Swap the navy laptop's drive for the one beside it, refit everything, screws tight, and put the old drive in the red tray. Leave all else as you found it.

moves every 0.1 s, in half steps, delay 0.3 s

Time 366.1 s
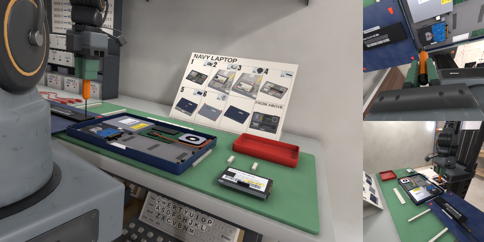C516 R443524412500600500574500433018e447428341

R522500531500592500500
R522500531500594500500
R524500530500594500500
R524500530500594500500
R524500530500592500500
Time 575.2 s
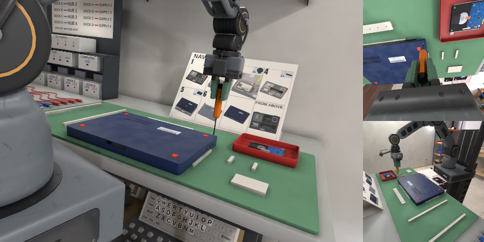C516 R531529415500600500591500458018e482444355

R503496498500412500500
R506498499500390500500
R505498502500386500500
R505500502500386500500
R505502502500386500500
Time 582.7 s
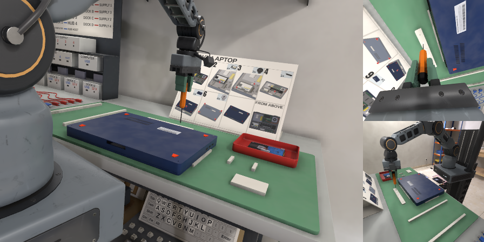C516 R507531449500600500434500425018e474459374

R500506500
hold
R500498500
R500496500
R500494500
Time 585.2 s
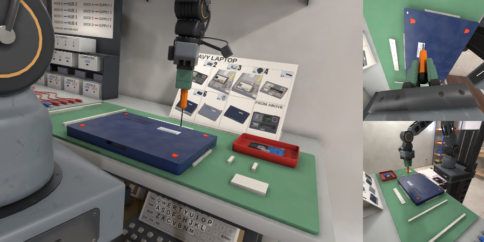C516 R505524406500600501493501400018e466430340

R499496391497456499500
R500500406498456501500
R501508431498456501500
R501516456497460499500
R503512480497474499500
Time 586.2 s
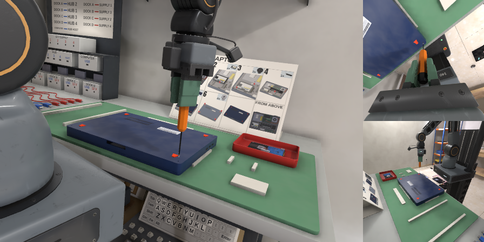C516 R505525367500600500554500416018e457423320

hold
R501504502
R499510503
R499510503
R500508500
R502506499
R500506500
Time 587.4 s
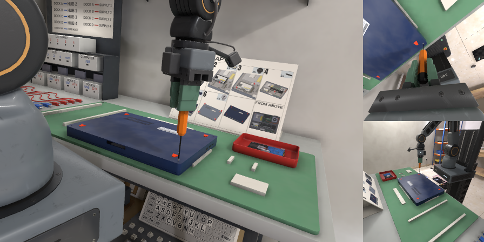C516 R505528367500600500554500416018e458424322

R500498500
R500496500
R500494500
R500494500
R500498500
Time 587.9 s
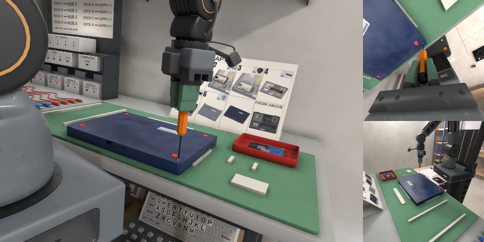C516 R505527367500600500554500416018e458424321

R500504500
R502506499
R502506499
hold
hold
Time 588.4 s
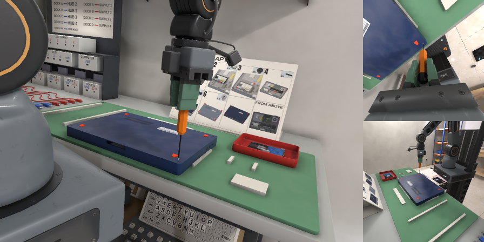C516 R505527367500600500554500416018e458424321

hold
hold
R500502500
hold
hold
hold
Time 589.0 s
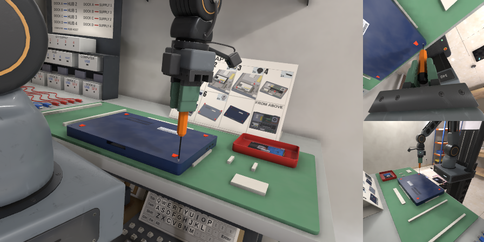C516 R505528367500600500554500416018e458424322

R500502500
R500502500500508500500
R499504503500550500500
R498504505500594500500
R499506507500618500500
R501506506503624501500
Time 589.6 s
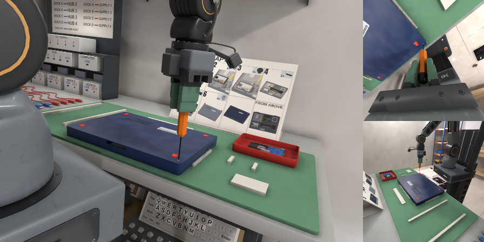C516 R505528367500600500541500409018e458424322

R503506505503624501500
R503506505503624501500
R503506505500626500500
R505506504500626500500
R505506502501624502500
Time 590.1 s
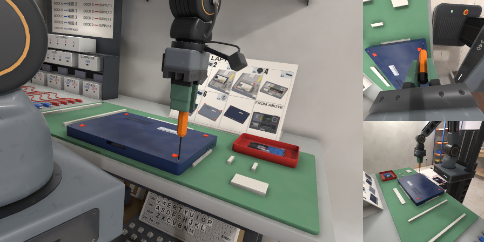C516 R505528369500600500438500421018e459424323

R507506501503624501500
R504506500502624499500
R504506500500624500500
R505506497501626502500
R505506497501626502500
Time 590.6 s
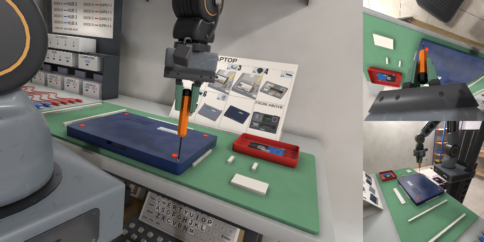C516 R506528369500600500402500521018e460424323

R504506495501624502500
R502506495500624500500
R500506496502626499500
R499506494500626500500
R499506494501624502500
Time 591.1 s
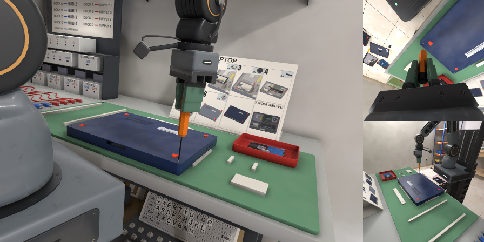C516 R507528368500600500477500597018e460424323

R497506495501624502500
R495506496500624500500
R495506498500626500500
R495506498500626500500
R495506498501624502500
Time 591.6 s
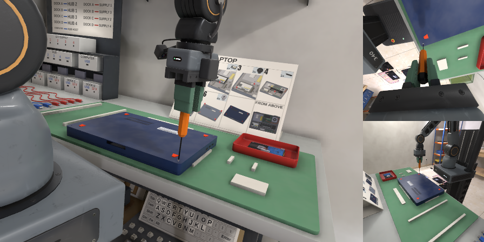C516 R507528367500600500578500563018e459424322

R494506501501624502500
R495506503500616500500
R497506502500574500500
R498506501500530500500
hold
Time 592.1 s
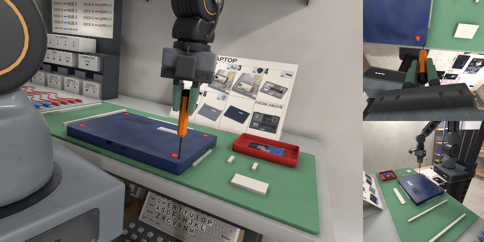C516 R505528367500600500591500459018e458424322

hold
R500500500
R500494500501492502500
R502494499500450500500
R503496498500406500500
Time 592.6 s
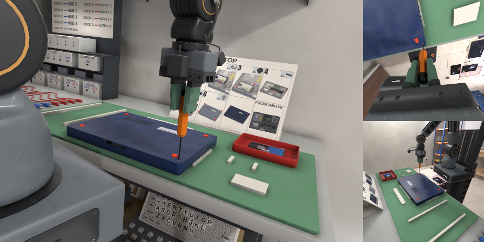C516 R505528367500600500585500448018e458424322

R506498499500382500500
R507500501500378500500
R505500502500378500500
R504500503500378500500
R504500503500376500500
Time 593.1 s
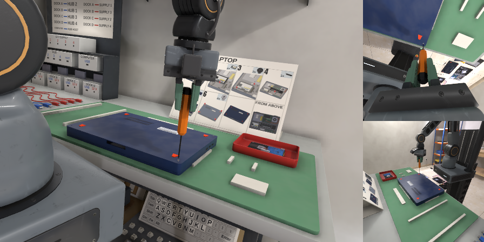C516 R506527367500600500597500524018e458424321

R505500504500376500500
R503500505502378499500
R501500506502378499500
R500500504499376498500
R498500505499376498500
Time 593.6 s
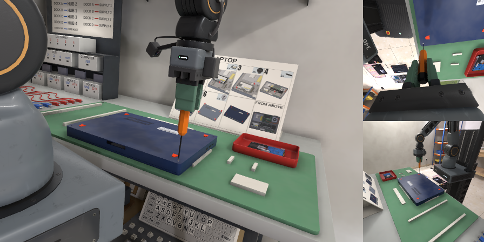C516 R507527368500600500521500598018e459424322

R498500505500376500500
R496500505500378500500
R495500503499378498500
R495500503499376498500
R496498500500376500500
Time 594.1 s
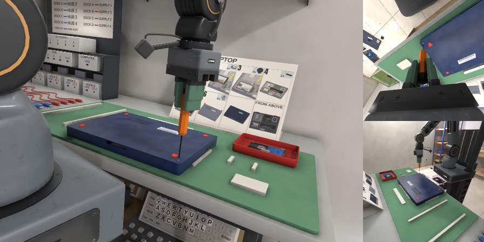C516 R507527369500600500421500561018e460424323

R496500500500378500500
R495500498500378500500
R494500497499376498500
R495500496499376498500
R497500495500378500500
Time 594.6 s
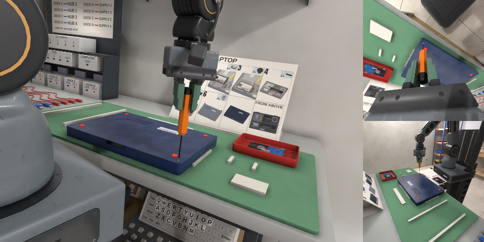C516 R505527369500600500410500456018e459424323

R497500495500378500500
R499500494500378500500
R502498495500376500500
R503500496500384500500
R501504497500426500500
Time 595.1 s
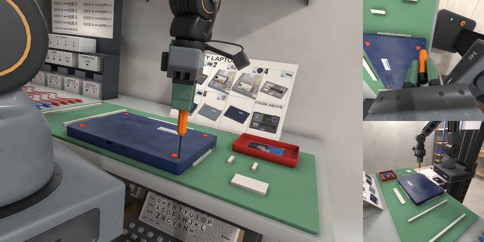C516 R504527368500600500501500400018e458424322

R499508498500480500500
R499508503500546500500
R500504504500594500500
R501506506500618500500
R501506506500624500500
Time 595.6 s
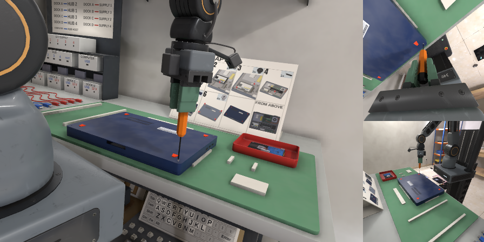C516 R504528367500600500541500409018e458424322

R501506506500626500500
R503506505502626499500
R505506504502626499500
R506506503501626502500
R505506502501626502500
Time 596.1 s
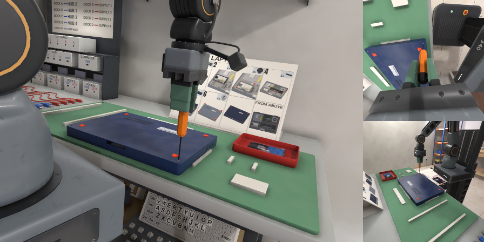C516 R505528369500600500438500421018e459424323

R505506502500626500500
R504506500500626500500
R506506499500626500500
R505506497501626502500
R504506495502624499500
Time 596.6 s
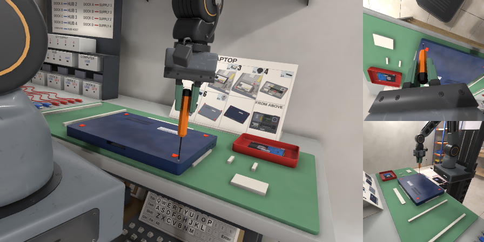C516 R506528369500600500402500522018e460424323

R503506496500624500500
R502506495500626500500
R502506495501626502500
R499506494502626499500
R497506495500626500500
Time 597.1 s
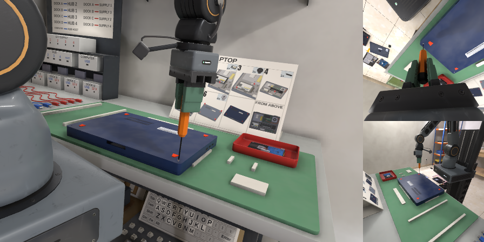C516 R507528368500600500477500597018e460424323

R498506497500624500500
R496506497501624502500
R494506497501626502500
R495506498502626499500
R493506499500626500500
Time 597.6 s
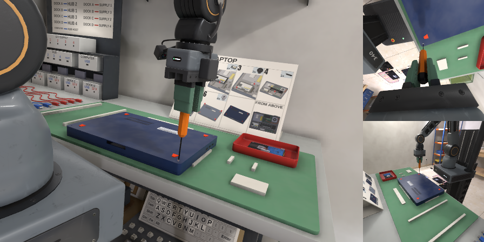C516 R507528367500600500577500563018e459424322

R494506501501626502500
R495506503501618502500
R497506502501576502500
R498506501500530500500
hold
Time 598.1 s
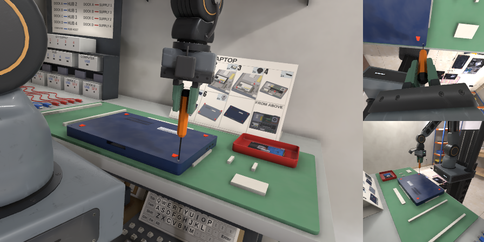C516 R505528367500600500591500459018e458424322

hold
R500500500
R500494500500494500500
R502494499500452500500
R504496500500406500500
R507500501500382500500
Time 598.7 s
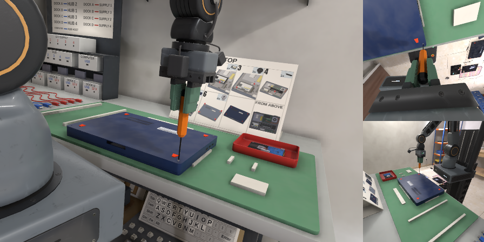C516 R505528367500600500586500448018e458424321

R505500502500378500500
R504498500500378500500
R505498502499376498500
R505500504499376498500
R503502505500378500500
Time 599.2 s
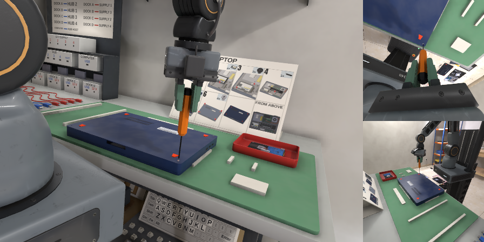C516 R506528367500600500594500534018e459424322

R502500503500378500500
R502500503500378500500
R500500504500376500500
R498500505500376500500
R497498506499376498500
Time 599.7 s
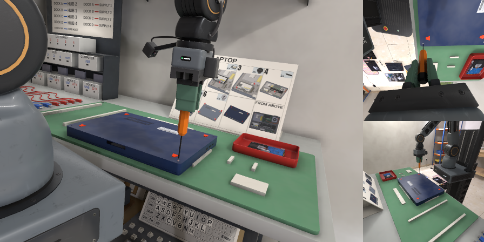C516 R507528368500600500510500599018e459424322

R496500505499378498500
R496500505500378500500
R495500503500376500500
R496500500500376500500
R495500498499378498500
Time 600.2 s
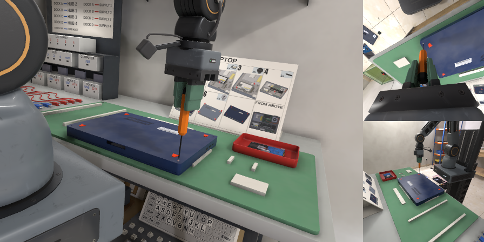C516 R506528369500600500415500553018e459424323

R495500498499378498500
R495500498500376500500
R496500497500376500500
R497500495500378500500
R497498495500378500500
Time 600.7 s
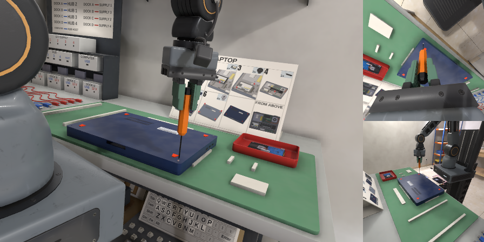C516 R505528369500600500416500446018e459424322

R499498494500378500500
R502500495499378498500
R502502495499384498500
R501504497500426500500
R502508499500480500500
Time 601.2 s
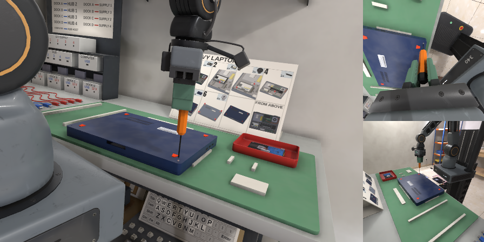C516 R504527368500600500511500401018e458424322

R499508503500546500500
R498504505500594500500
R498506505503618501500
R501506506503624501500
R503506505503626501500
